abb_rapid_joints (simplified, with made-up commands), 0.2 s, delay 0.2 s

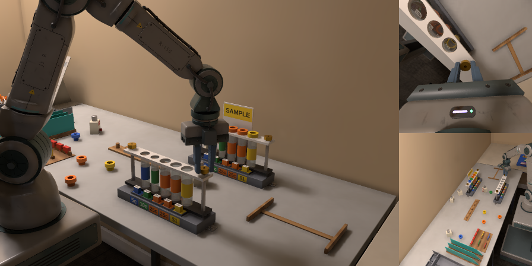R joints 48 15 6 115 -2 50 -96, 374 -292 169, 0 0 -100, 81 -58 0, 24. Torso joints 541. Base. Camera -361 -819 582, 76 56 -33, 60 -80 2
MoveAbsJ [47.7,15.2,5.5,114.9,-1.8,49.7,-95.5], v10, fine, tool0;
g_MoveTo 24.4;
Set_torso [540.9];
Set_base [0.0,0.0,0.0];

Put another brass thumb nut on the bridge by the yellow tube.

MoveAbsJ [40.2,15.2,-3.3,114.9,1.4,49.7,-47.4], v200, fine, tool0;
g_MoveTo 14.4;
